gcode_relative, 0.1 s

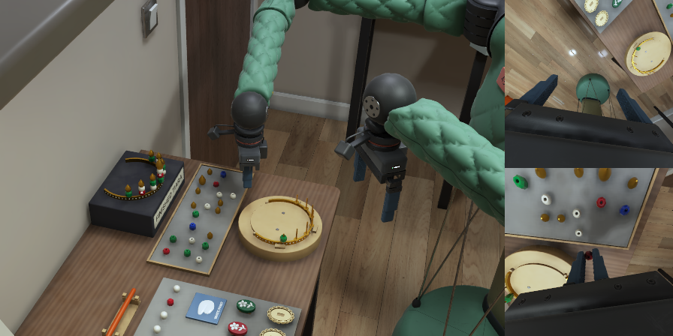R 715 -211 854, 1 0 -100, -23 -97 0, 15. L 608 205 1121, 0 0 -100, 0 -100 0, 110. Base. Camera 1145 1066 1948, -26 -74 -62, -95 31 3

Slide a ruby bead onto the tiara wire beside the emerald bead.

T1 G91 G1 X-4.2 Y19.7 Z8.3 A0.0 B0.0 C0.0 S9.8
T2 G91 G1 X0.1 Y0.3 Z-0.1
